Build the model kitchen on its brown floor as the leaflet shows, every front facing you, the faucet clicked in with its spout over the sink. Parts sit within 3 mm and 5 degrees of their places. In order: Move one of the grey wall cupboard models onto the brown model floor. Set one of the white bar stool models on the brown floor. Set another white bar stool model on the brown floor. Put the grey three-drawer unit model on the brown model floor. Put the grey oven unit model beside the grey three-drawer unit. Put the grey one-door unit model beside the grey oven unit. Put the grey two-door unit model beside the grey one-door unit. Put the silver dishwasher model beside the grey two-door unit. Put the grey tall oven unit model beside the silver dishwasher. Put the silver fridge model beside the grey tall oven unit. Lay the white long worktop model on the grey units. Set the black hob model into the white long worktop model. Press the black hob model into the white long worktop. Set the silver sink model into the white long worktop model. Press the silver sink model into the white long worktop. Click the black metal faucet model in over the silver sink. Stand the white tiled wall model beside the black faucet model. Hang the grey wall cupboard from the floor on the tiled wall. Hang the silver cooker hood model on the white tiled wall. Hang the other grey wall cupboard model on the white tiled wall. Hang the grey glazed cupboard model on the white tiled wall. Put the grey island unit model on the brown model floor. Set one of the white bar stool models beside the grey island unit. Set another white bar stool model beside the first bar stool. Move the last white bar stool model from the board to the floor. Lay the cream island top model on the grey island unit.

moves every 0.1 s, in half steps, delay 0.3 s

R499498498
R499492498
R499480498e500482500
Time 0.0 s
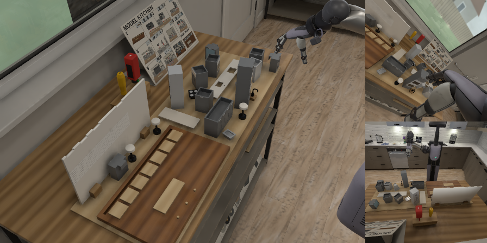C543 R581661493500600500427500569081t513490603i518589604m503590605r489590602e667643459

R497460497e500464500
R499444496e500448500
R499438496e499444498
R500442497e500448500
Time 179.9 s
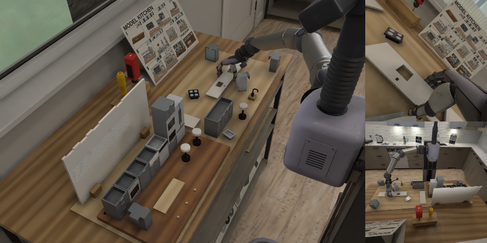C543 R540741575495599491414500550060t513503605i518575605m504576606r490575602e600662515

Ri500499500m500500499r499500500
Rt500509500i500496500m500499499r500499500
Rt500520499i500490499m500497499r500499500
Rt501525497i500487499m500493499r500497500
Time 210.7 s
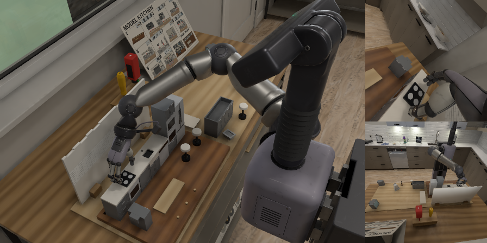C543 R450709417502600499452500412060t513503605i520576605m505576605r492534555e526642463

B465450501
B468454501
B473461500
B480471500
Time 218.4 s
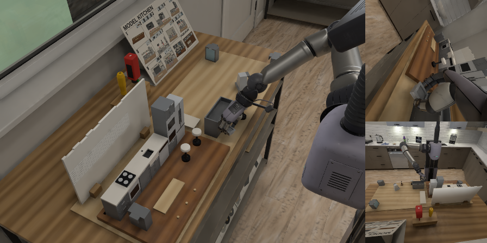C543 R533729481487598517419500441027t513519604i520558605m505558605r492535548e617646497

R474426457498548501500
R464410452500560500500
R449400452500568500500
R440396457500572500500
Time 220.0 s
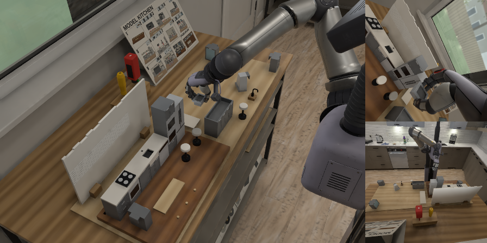C543 R506677463509598518412499547027t513519604i520558605m505558605r492536547e588611477

B505506500
B512517500
B520529500
B528539500
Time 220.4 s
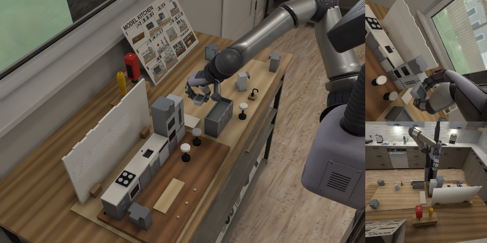C543 R506677463509598518412499547027t513519604i520558605m505558605r492536547e588611477

B533546500
B536550500
R498500501500502500500 B536550501
B533546501
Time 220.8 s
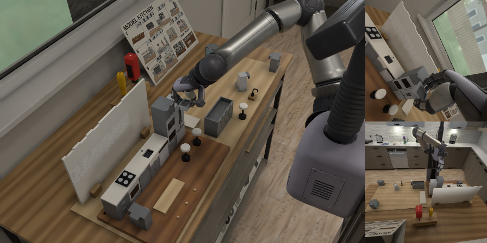C543 R492677456508598518412499547027t513519604i520558605m505558605r492536547e576611471

B528539500
B521530500
B513518500
hold
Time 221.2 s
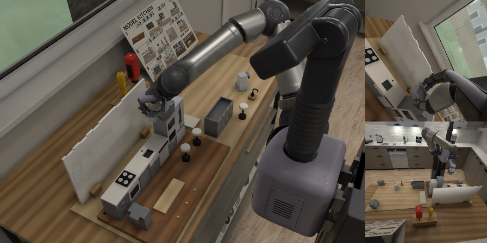C543 R467678444509598518412499547027t513519604i520558605m505558605r492536547e549611458

hold
R508498504
hold
hold
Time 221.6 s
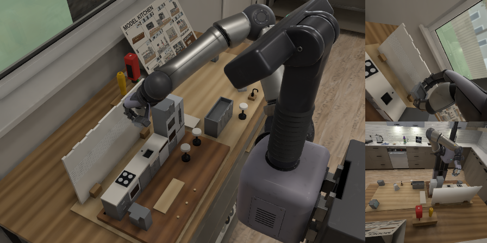C543 R462677442509598518412499547027t513519604i520558605m505558605r492536547e544611456

hold
hold
hold
R502518499
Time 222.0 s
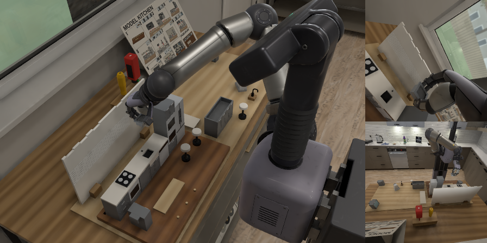C543 R463677442509598518412499547027t513519604i520558605m505558605r492536547e545611456

R500542497
R502578496
R502604496e457528508
R503620495e448538510
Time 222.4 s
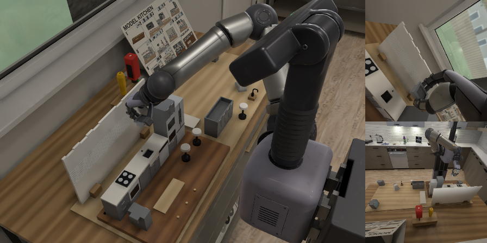C543 R463679442509598518412499547027t513519604i520558605m505558605r492536547e544611456

R503620495e445546510
R502600496
R502574496
R500540497t500514496r500501500
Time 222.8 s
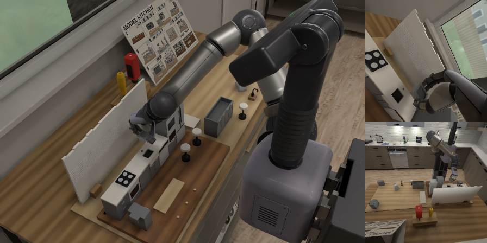C543 R463697442509598518412499547027t513519604i520558605m505558605r492536547e538615457

hold
R502502499
hold
hold
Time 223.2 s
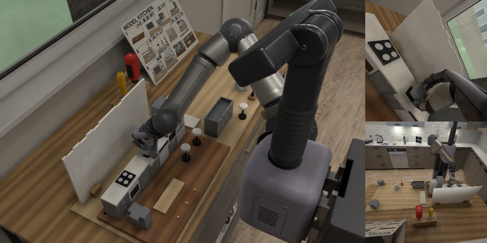C543 R463709442509598518412499547027t512518604i520558605m505558605r492536547e531621458

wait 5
R497504497
R497508497503500500500
R497512497
R499512498
R500512497
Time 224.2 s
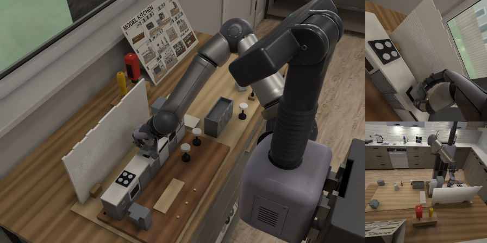C543 R463709442509598518412499547027t512518604i519558605m505558605r492537547e531621458

R500512497
R500512497
R500510497
R500510497t502515497
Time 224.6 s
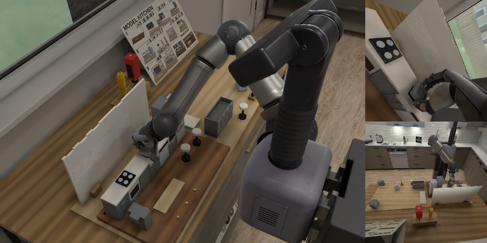C543 R463712442509598519412498547027t512518604i519558605m505558605r492537547e529622457

R500510497
R500508497
hold
hold
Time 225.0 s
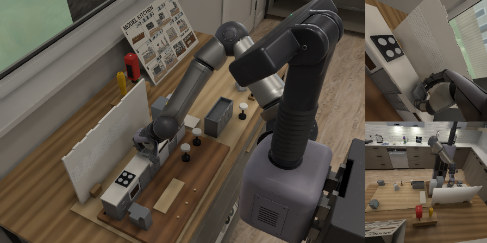C543 R463714442508598519412498547027t512518604i519558605m505558605r492537547e528623458

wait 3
Rt501507499i500496499m500496499
Rt500499500i500499500m500499500
Rt500499500i500502500m500502500
Rt500498500i500503500m500503500
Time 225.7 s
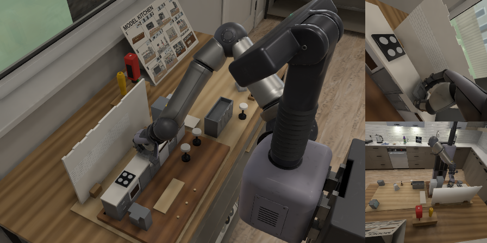C543 R463715442508598519412498547027t512518604i519558605m505558605r492537547e527624458

Rt500497500i500505500m500504500
Rt500494500i500508500m500507500r500499502
Rt500496500i500509500r500499504
Rt500498500i501509500r500499504
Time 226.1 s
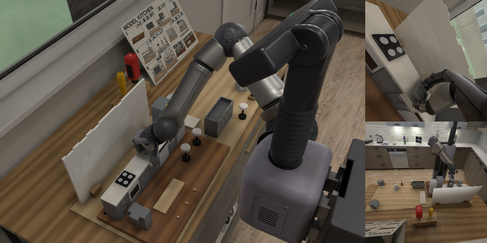C543 R463715442508598519412498547031t512516604i519559605m505560605r492537547e527624458

Ri501510501r500499505
Rr500499504
Rr500499504
Ri501502500r500499502
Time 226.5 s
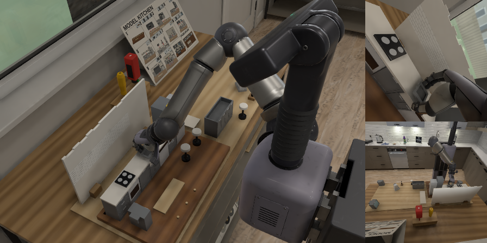C543 R463715442508598519412498547042t512512604i520567605m505567606r492535551e527624458

Ri501501500
Ri501500500
Ri500499500
hold
R499490498i500498500
R499468498
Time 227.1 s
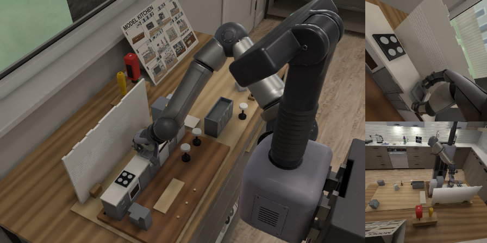C543 R463714442508598519412498547044t512512604i520569605m505567606r492534555e527624458

R499434498t500505500i500495500m501495500
R500398497i500495500e550454497
R502372496i500495500m500494500e561448495
R502362499t500504500i500495500m500496500e564450492
R500376497i500498499m500498499e555460490
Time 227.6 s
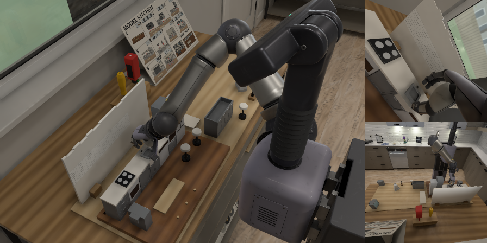C543 R463708442509598519412498547039t512514604i520566605m505565606r492534555e530621457

R500402497t501512498i499494499m500494498r500500499
R500436497t500502500i500498500m500498500r500500501
Rt501507498i499495499m500496499r500500499
R499488498t500496501i500501501m500502501r500500501
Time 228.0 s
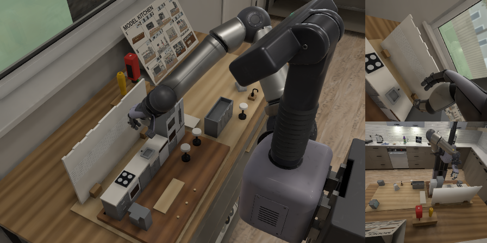C543 R463684442508598519412498547027t513520604i520560605m505559605r492534555e542612456

hold
Rm500503501
hold
B499498500
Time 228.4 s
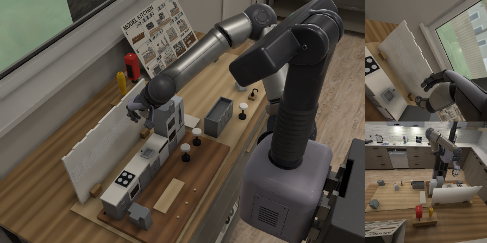C543 R463680442509598519412498547024t513522604i519559605m505558605r492534555e544610455

B498492500
B495482500
B493472500
B490463500
B488455500
